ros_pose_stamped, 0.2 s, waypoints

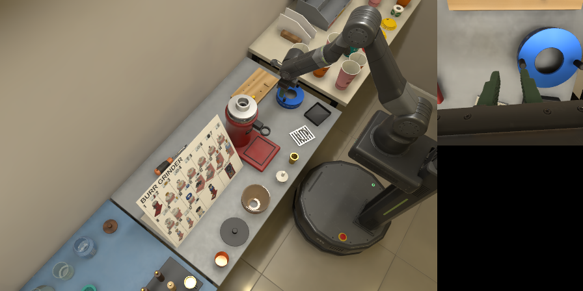R 567 25 130, 0 0 -100, 6 -100 0, 30. Base. Camera 235 1036 1450, 27 -39 -88, -79 -61 3
pose: {position: {x: 0.5672, y: 0.0246, z: 0.1302}, orientation: {x: 1.000, y: 0.030, z: -0.002, w: 0.000}}
gripper: {position: 0.0296}
base: {forward: 0.0000, left: 0.0000, turn_left: 0.000}

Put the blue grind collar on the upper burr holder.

pose: {position: {x: 0.5605, y: 0.0024, z: 0.0985}, orientation: {x: 1.000, y: -0.016, z: 0.000, w: -0.001}}
base: {forward: 0.0000, left: -0.0002, turn_left: 0.000}
